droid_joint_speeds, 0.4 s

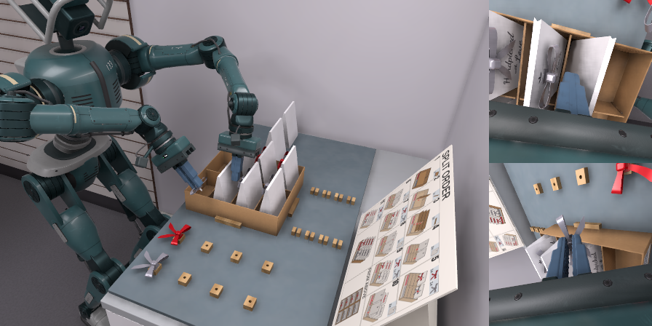R joints 113 28 -116 113 -120 62 -1, 528 -72 160, 65 8 -76, -75 -10 -65, 7. L joints 104 16 -112 65 -60 68 -41, 578 50 127, 3 -25 -97, -99 -13 0, 0. Torso joints 339. Base. Camera 1053 -727 778, -42 72 -55, 86 51 1

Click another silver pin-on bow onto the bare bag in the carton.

[-0.28, -0.76, -0.21, 0.26, -1.40, 0.97, 1.31, 0.94, 0.00, 0.00, 0.00, 0.00, 0.00, 0.00, 0.00, 1.00, -0.001, 0.000, 0.000, 0.000]
